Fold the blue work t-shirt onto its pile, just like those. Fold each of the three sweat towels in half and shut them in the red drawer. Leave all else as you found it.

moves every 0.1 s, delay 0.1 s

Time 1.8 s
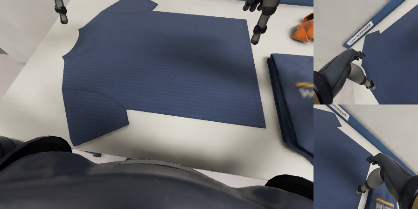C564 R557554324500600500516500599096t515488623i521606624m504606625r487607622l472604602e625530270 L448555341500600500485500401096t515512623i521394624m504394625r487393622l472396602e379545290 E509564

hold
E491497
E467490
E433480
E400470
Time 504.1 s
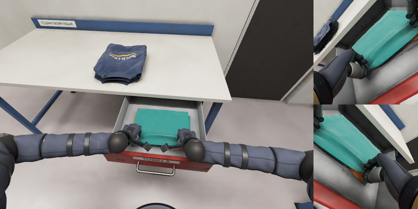C549 R530664324501600505501495600000t517542623i521559626m504556625r488551622l472554609e606599274 L477664330501600506477506403000t515458623i520442625m504444625r488448622l473446610e395595286 E506549

Rt498492501r500508500l500506500 Lt500510502i501497500m500496501r500492500l500492500
Rt498489501i500504500m501506501r500508500l500507500 L500501499t499512502i500494500m500494501r500493500l500494500
R500500500t499491500m500504500r500505500 Li500495500l500496500
R500500500499500500500t499491500i500508500m500507500r500506500l500507500 Lt500506500i500492500m500491500r500494500l500494500
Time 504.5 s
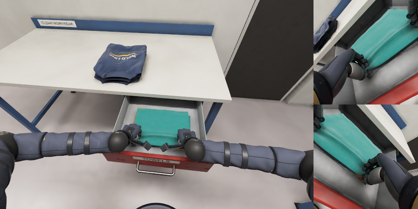C549 R530664324501600505501495600014t515532624i521561625m504561625r488561622l472562609e606598274 L477664329501600505478505403015t515468625i521439625m504440625r488439622l473437610e395595286 E506549

Rt500497500r500503500 L500500500t500501499r500497500l500496500
R500499500t501497500i499510499m500509500r500506500l500506500 L500500500499501500500t500504499i500491500m500489500r500494500l500494500
Rt501498500i499508500m500508500l500505500 Lt500503500i500493500
R500499500t500495500i500510500m500510500r500506500l500506500 L500499501t500506500i500491499m500490500r500494500l500494500
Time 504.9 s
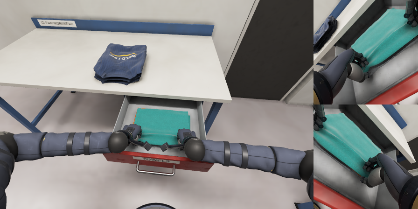C549 R530664323501600504501496600027t515526624i521569625m504568625r488567622l472569609e606598274 L477664329501600504477504403027t515473624i521431625m504431625r488433622l473431610e395594286 E506549

Rt500495500i500504500m500509500r500505500l500505500 Lt500506500i500492499m500491500r500495500l500494500
R500499501t500494500i501502500m500509500r500506500l500505500 L500499500t500506500i500492500m500491500r500494500l500494500
R500498501m501507500r500505500l500505500 L500498500t500505500i500494500m501493500l500495500
R500491500t500497500i500500501m501504500 L500491501i500500501m501496501r500497500
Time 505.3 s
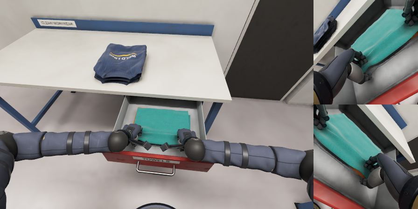C549 R530664324501600504501496600042t515521624i521575625m504579625r488574622l472575610e606598274 L477664329501600504477504403044t515479624i521421625m504421624r488426622l473424610e395594286 E506549

R500483500t500498500i500501500m500498500r500502500 L500483501t500502500i500503501r500498500
R500475501t500498500i500501500m499496500e504488506 L500475501m500503501
R500470501501500500500t500498500i500502500r500502500l500502500e505486507 L500470501501500500500i500503500m499503500
R500471500502499500500t500498500 L500471500503501500500m499505500
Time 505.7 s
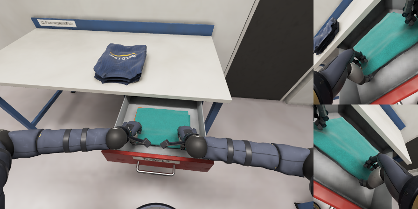C549 R530655324501600504501496600044t515518624i521576625m504578625r488576622l472578610e608594276 L477655330501600505477505403046t515482624i521423626m505419625r488424622l473422610e393590287 E506549

R501474499504499500500t500498500i500502500m500501500r500502500l500502500 L500476499504502499500t500497500m499500500r500503500l500503500
R503475499505499500500t500498500 L500478499504503498500t501491499i500504500m500501500
R505476499505498500500t500497500i500502500m500502500r500502500l501502500 L499478499505503498500t500499500i500501500m500501500r500501500l500500499
R507476499505498500500 L499479499505503499500t500496500i500503500m500503500
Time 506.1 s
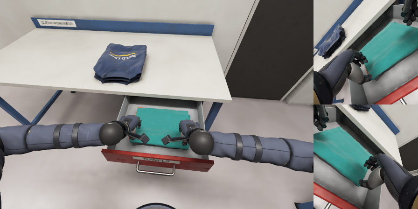C549 R531643324500599511499489599048t515516624i521578625m504578625r488578622l472580610e611590275 L477644330503599510474511404039t515477624i521426625m504421625r488426622l473424610e389587286 E506549

R509477498506498501500t500498500i500502500m500502500r500503500l500503500e513487494 L499480499505503499500t500504500i500499500m500504500l500499500e492489497
R511477497506498501500 L499480499505503498500t500503500
R513477497505498500500t500498500i500502500m500502500r500502500l500502500 L499481499505504498500t500503500i500499500m500502500r500501500l500501500
R514478497505498500500i500502500 L498481499506504498500i500501500
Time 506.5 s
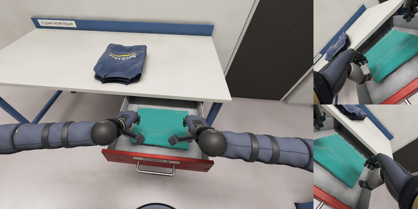C549 R536633323499598519496481598052t515514624i521580625m504580625r488581622l472583610e617585272 L477636330506598518470519406039t515480624i521426625m504425625r488425622l473423609e386583284 E506549

R515478497506498500500t500497500i500503500m500502500r500502500l500502500 L498482499506503498500i501500500l500501500
R517478497506498500500i500502500 L498483499505503498500t500495500i500502500m500501500
R518479497505498501500t501498500i500502500m500502500r500503500l500502500 L498484499505504498500t500501500i500499500r500501500l500501500
R518481497505499501500r500502500 L497486498505503498500t500495500i499503500m500502500
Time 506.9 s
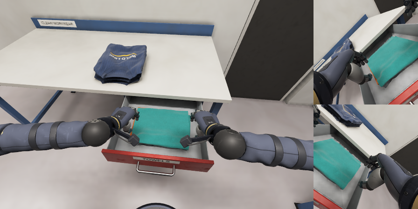C549 R542623322498596527493473596057t514511624i521583625m504582625r488583622l472586610e625579264 L476628330510596526466528410037t515478624i521427625m504426625r488426622l473424609e382580281 E506549

R517483496505499500500t500498500i500501500m500502500 L498487498504503498500t500501500i500501500m500501500
R513487497504499500500t500499500i500501500 L498491499503502499500
R509491499502499500500 L499494499502501499500
R505496499
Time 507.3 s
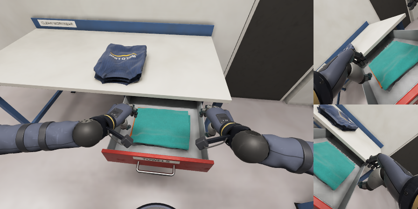C549 R549617321497594534491466594060t515510624i521584625m504584625r488585622l472587610e630575257 L475623329513594531463533413036t515478624i521428625m504428625r488427622l473425609e380578278 E506549

hold
hold
hold
hold
L504500497502502499500
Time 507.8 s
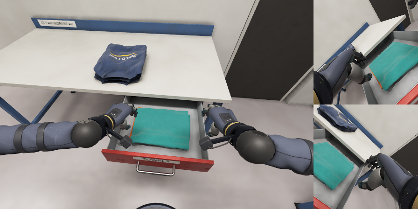C549 R550616321497594534491466594060t515510624i521584625m504584625r488585622l472587610e631574256 L475622329514594531463534413036t515479624i521428625m504428625r488427622l473425609e380578278 E506549

L508500494504503498500
L514500489506504497500
L519500483508506496500e504512500
Re500497502 L521501479510508495500e504514497
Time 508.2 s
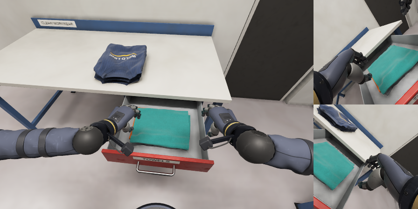C549 R550616321497594534491466594060t515510624i521584625m504584625r488585622l472587610e631574256 L480622326519591537460541418036t515479624i521428625m504428625r488427622l473425609e380580278 E506549

L521501478511508494500e504518493
L519501476511508494500e503518490
R500500500 L516502474510508494500e501516488
L513505472509506494500e502518486
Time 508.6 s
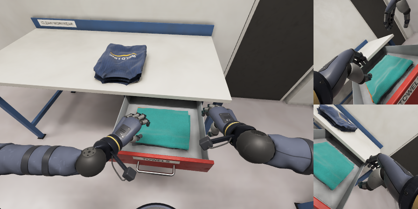C549 R550616321497594534491466594060t515510624i521584625m504584625r488585622l472587610e631574257 L490622315533581549455559433036t515479624i521428625m504428625r488427622l473425609e382589274 E506549

L512508469509503494500e504523484
L511513464509502494500e506525481
L509518462508502494500e506525478
L507522462508502494500e507524478
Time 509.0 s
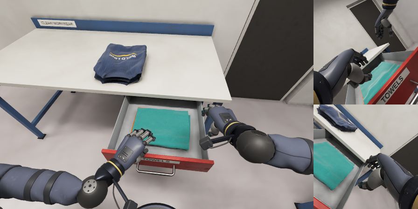C549 R550616321497594534491466594060t515510624i521584625m504584625r488585622l472587610e631574257 L495628300541571557458571443036t515479624i521428625m504428625r488427622l473425609e384600266 E506549

L506524465508501494500e508522480
L506524472508501494500e509518485
L505524479508501494500
L505523487507496496500
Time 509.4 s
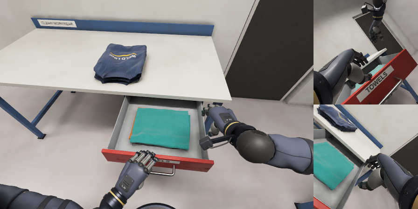C549 R550616321497594534491466594060t515510624i521584625m504584625r488585622l472587610e631574257 L497638287548559565464581453036t515479624i521428625m504428625r488427622l473425609e388608259 E506549

L505522493505490498500
L506521496504487498500
L505520497504486498500
L505521497504486499500
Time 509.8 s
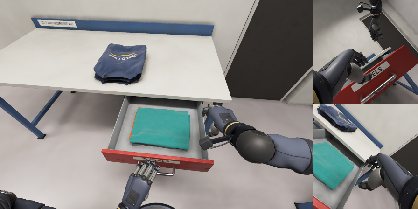C549 R550616321497594534491466594060t515510624i521584625m504584625r488585622l472587610e631574257 L499647285538552576476585454036t515479624i521428625m504428625r488427622l473425609e399619252 E506549

L505522497504486499500
L504522497504486499500
L504521498504486499500
L503521498504487499500e530516488
